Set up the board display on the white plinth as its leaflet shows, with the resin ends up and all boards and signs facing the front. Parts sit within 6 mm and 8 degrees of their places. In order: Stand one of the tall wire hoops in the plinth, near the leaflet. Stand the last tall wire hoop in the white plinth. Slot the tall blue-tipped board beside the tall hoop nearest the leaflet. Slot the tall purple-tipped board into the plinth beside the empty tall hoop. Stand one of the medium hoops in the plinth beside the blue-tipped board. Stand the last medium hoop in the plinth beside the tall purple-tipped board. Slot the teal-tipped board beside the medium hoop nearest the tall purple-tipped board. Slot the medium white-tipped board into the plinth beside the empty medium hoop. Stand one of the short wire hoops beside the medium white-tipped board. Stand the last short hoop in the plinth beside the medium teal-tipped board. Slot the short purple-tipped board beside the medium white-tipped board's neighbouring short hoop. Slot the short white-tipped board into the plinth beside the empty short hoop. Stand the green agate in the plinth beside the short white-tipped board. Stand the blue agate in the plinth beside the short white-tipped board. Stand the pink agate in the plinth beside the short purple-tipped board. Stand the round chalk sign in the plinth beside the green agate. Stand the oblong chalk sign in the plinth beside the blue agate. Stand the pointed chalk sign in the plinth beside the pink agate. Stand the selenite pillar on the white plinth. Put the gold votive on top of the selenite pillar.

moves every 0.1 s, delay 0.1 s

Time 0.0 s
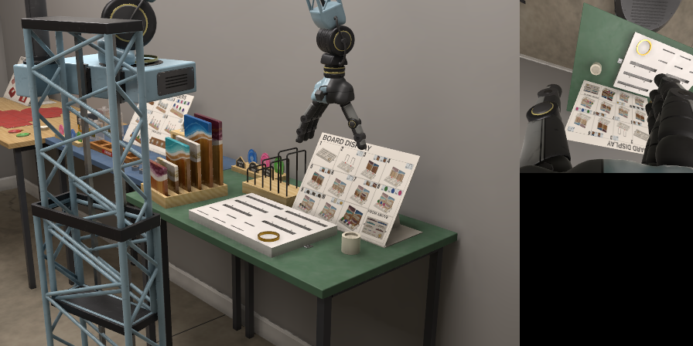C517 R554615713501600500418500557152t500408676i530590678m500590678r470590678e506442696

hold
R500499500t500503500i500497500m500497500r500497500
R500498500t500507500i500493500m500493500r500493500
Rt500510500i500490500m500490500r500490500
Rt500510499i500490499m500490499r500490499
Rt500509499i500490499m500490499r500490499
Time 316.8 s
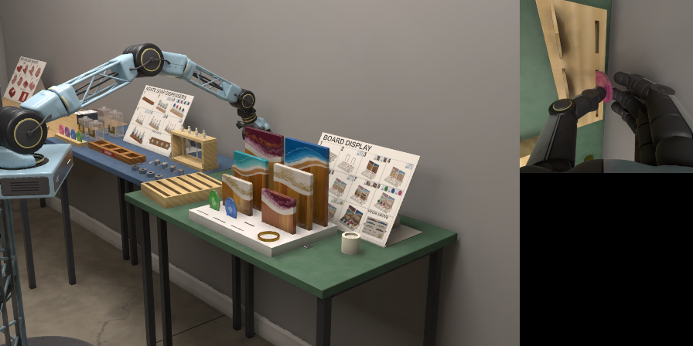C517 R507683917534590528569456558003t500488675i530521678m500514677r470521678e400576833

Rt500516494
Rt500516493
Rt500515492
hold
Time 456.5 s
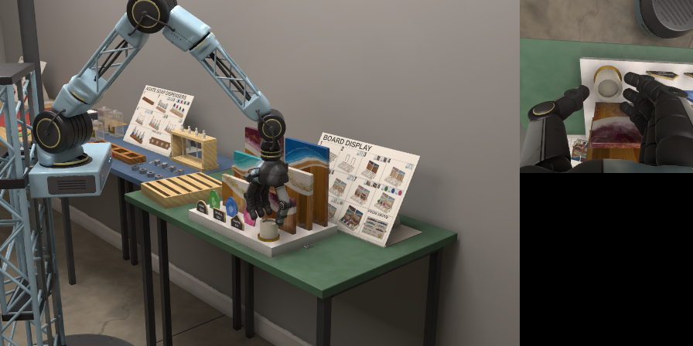C517 R509675722500600502436498577059t500458676i530538678m500540678r470538678e428526720

R503457520500499500500t500507498i500496499m500496499r500496499
R504457528t500501500i500499500m500499500r500499500
R505458533500498500500i500501500m500498500r500501500
R506458536
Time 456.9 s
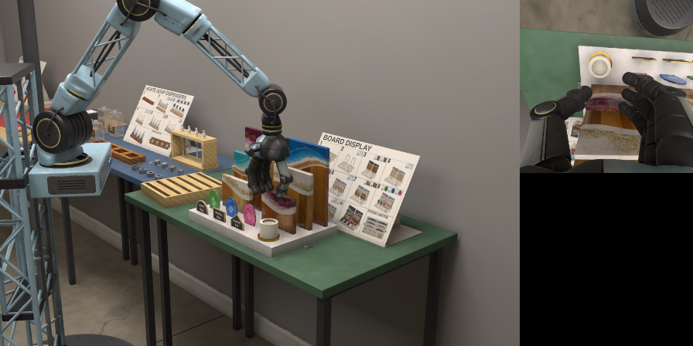C517 R510657731500600502435499576052t500462675i530535678m500538678r470536678e420518726

R507458537500498501500
R508460537500498501500
R509461537500498501500
R510462538500498500500
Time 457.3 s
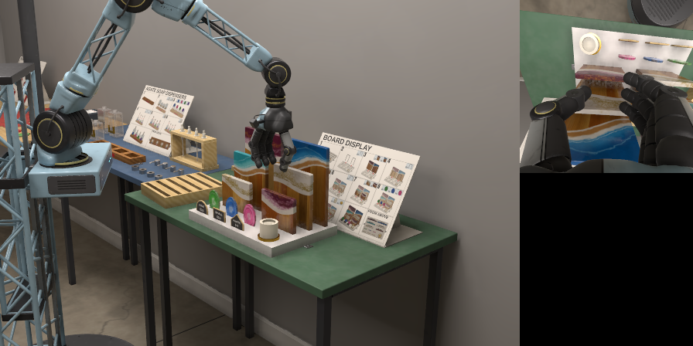C517 R513640747500600502433499574053t500461676i530537678m500537678r470537678e415513733

R511464541501497500500
R512468543501497501500
R514474546500497501500
R515480548500497500500
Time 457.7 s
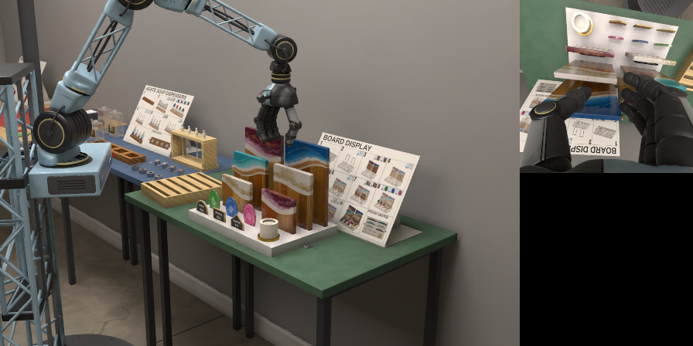C517 R518625764499600502430498571053t500461676i530537678m500537678r470537678e414511740

R515486551
R515492552500498500500
R514500553500497500500
R513508553501497500500
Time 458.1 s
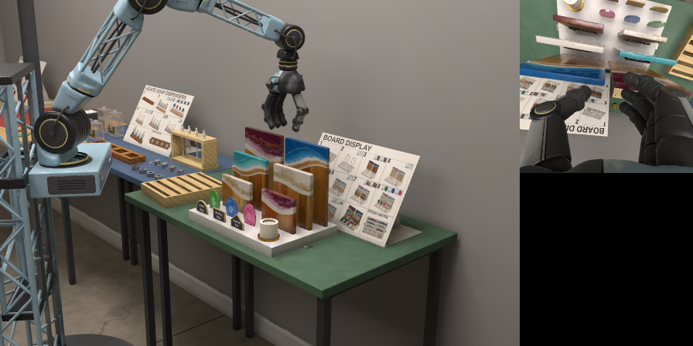C517 R524620786499600502427498569053t500461676i530537678m500537678r470537678e420515747

R510514551501497500500
R508519550500497500500
R506526548500497499500
R505530546501497499500
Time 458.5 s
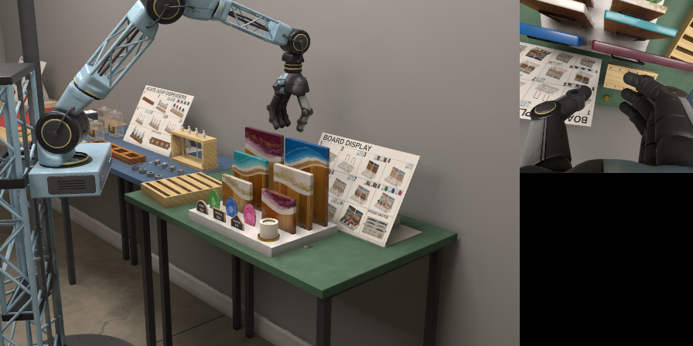C517 R528626807498600502424497565053t500461676i530537678m500537678r470537678e430522756

R505533543501497499500
R506535542501497500500
R508537540
R510539538500498499500
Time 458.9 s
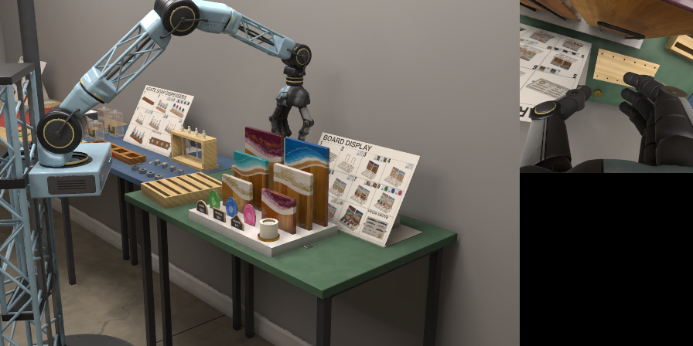C517 R531640826497600502422497562053t500461676i530537678m500537678r470537678e439531766

R514540535500497499500
R519540532501497499500
R525541527501498499500
R529541522501498499500
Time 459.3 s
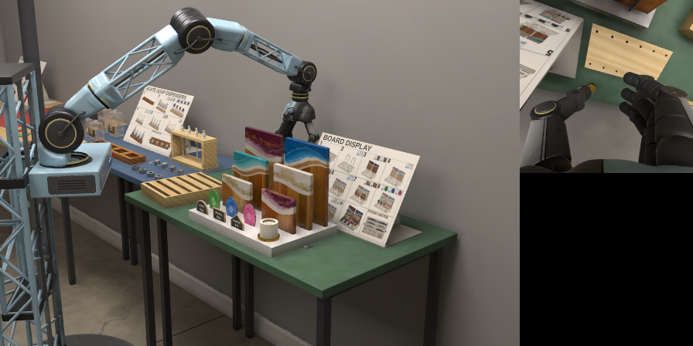C517 R538657840497600502420497559053t500461676i530537678m500537678r470537678e449545776

R533540517501498499500
R535539511
R532537506500499499500
R527534503
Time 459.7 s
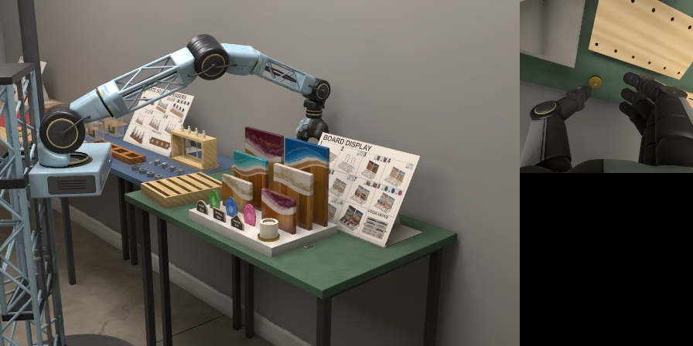C517 R551674847497600503418496558053t500461676i530537678m500537678r470537678e459567785

R519528501
R512522500
R506515500
R502510500
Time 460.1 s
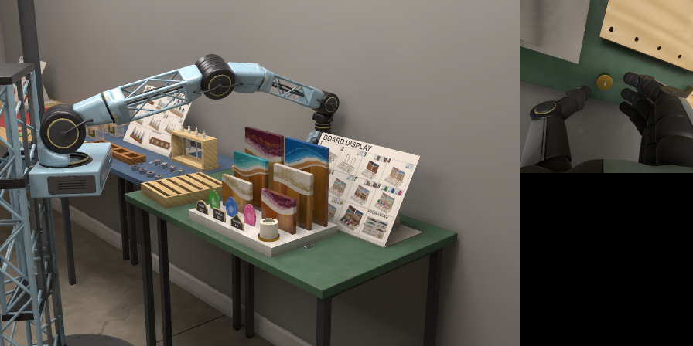C517 R558685848497600502418496557053t500461676i530537678m500537678r470537678e464583790

R501504499
hold
hold
hold
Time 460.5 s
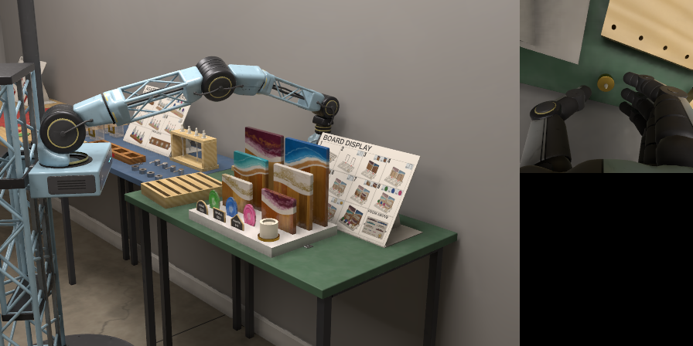C517 R559687847498600502418497557053t500461676i530537678m500537678r470537678e465585790

R500500500
R500503500
R500505500
R500506500
R500506500501500500500
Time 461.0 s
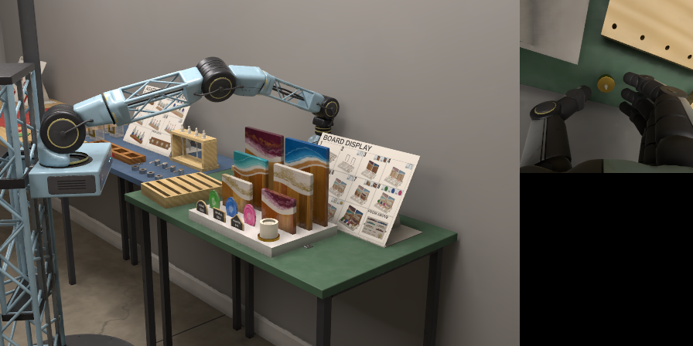C517 R559688848498600502418497557053t500461676i530537678m500537678r470537678e465586790

R500506499
R500506499
R499506500
R499506500
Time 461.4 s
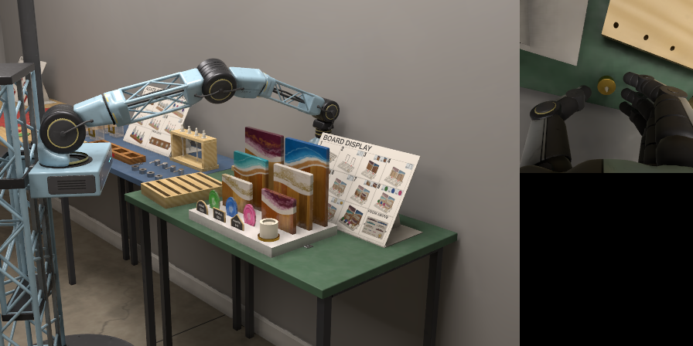C517 R559691847498600503418496557053t500461676i530537678m500537678r470537678e465587789

R500505500
R500505500
R500506500
R500506500
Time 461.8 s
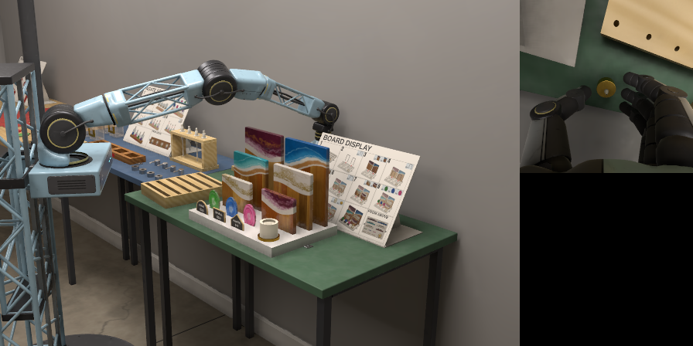C517 R559693848498600503418496557053t500461676i530537678m500537678r470537678e465588790

R500505500
R500505500
R500505499
R500505499
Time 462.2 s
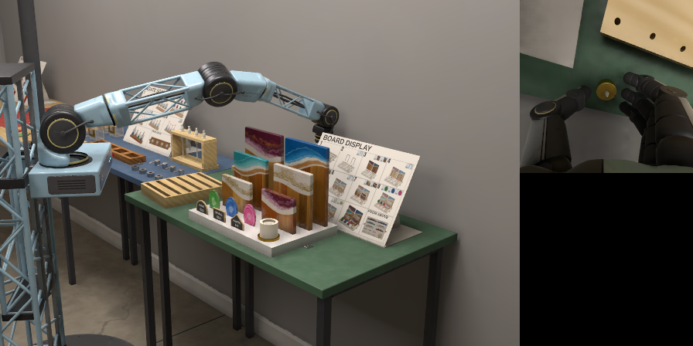C517 R559696848498600503418496557053t500461676i530537678m500537678r470537678e466590790

hold
R500501500
hold
hold
Rt500512500m500493501
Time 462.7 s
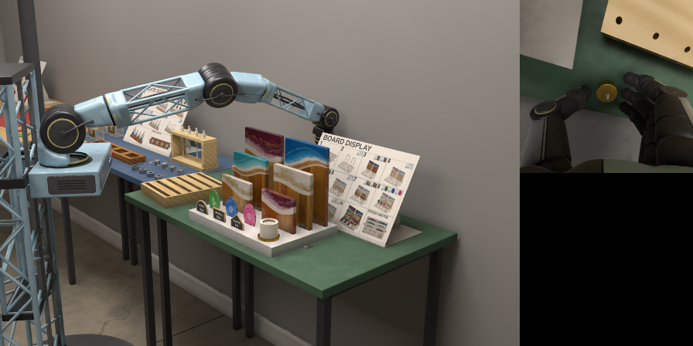C517 R559697847498600503418496557053t500461676i530537678m500537678r470537678e466590790

hold
Rm500492500
Rm500492499
hold
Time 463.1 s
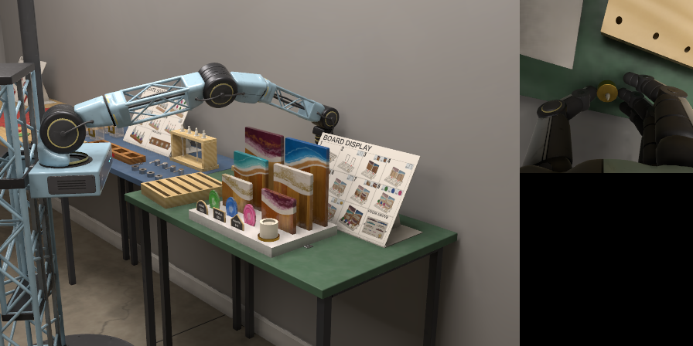C517 R559697847498600503418496557035t500472676i530537678m500530679r470537678e466590790

Rt500503499m500491499
Rt500505499m500491499
Rt500507498m500490498
Rt500509498m500488497
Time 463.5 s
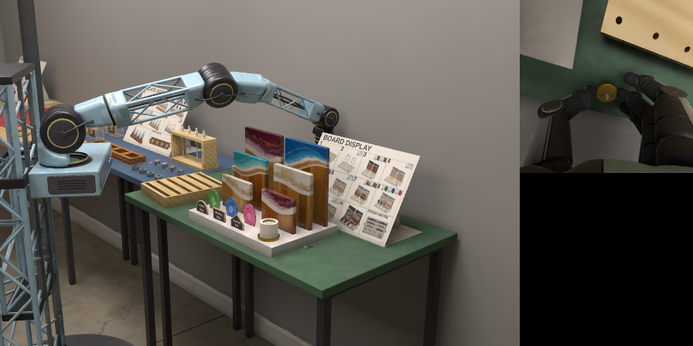C517 R559697847498600503418496557033t500471676i530537678m500527679r470537678e466590790

Rt500510497
Rt500511496
hold
R499499500
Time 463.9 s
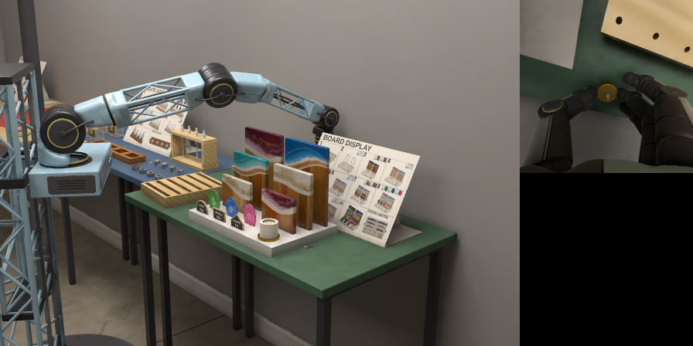C517 R559697847498600503418496557032t500473676i530537678m500528679r470537678e466590790

R499491500
R499480500
R495468500
R488462499
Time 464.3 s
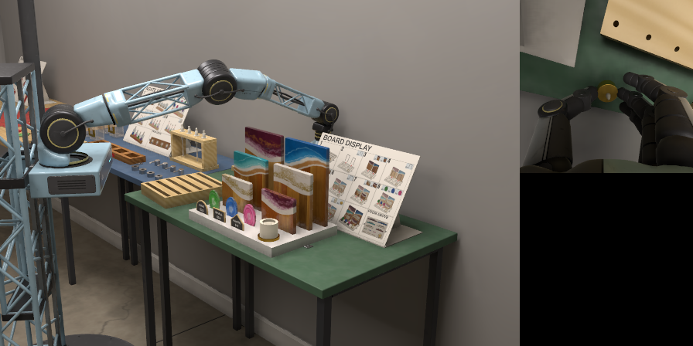C517 R558691847498600503418497557032t500474675i530537678m500528680r470537678e465588789

R478457498500501500500
R470455496
R465454491500502501500
R465456486500502501500
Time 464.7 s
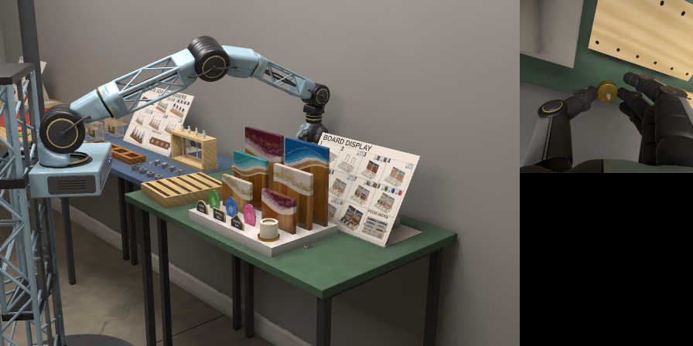C517 R548674846499600503419497558032t500474675i530537678m500528680r470537678e460568785

R468457479500502501500
R472457473500503501500
R478458467499503501500
R482458464499503501500
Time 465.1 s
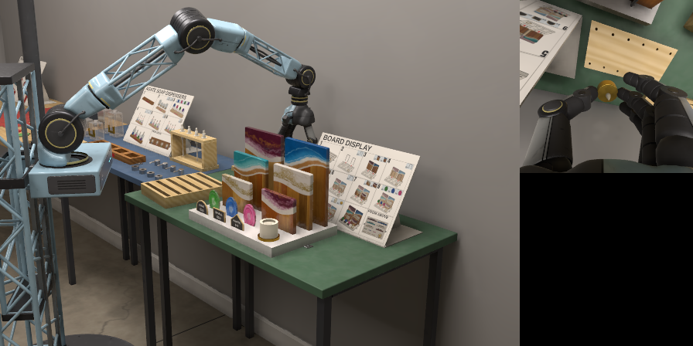C517 R535656837499600504421497561032t500474675i530537678m500528680r470537678e449545776

R486459462500503502500
R489459460500503502500
R492459458500503501500
R493460458500503501500
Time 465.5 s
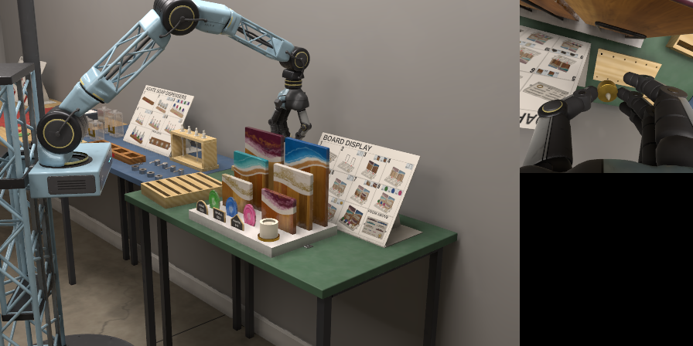C517 R529639821499600503424497564032t500474675i530537678m500528680r470537678e439531765

R493462456500503501500
R493466454499503501500
R492472451499503501500
R489478448500503501500
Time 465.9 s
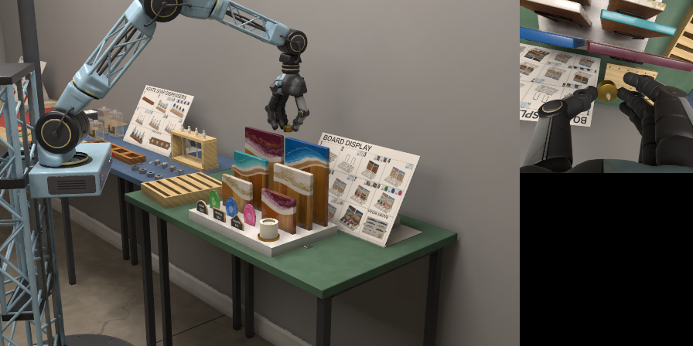C517 R526624803499600503426497568032t500474675i530537678m500528680r470537678e428520755

R487487445500503501500
R485495445500503501500
R485506447500503501500
R486515447499503501500
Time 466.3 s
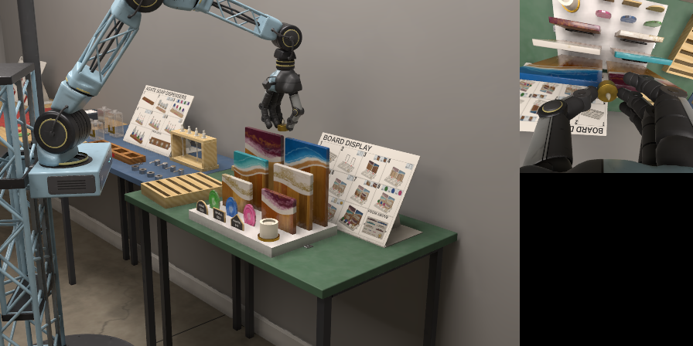C517 R520619780499600504429497571032t500474675i530537678m500528680r470537678e418513746

R488524450499503500500
R489530453500503500500
R490535456500503500500
R491538458
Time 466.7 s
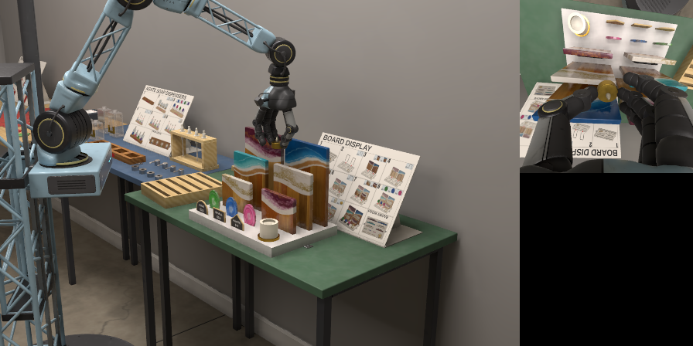C517 R515630759499600504433497574032t500474675i530537678m500528680r470537678e414511739

R492540459500502500500
R493540459
R492539458499502500500e509509486
R492538460e510510485
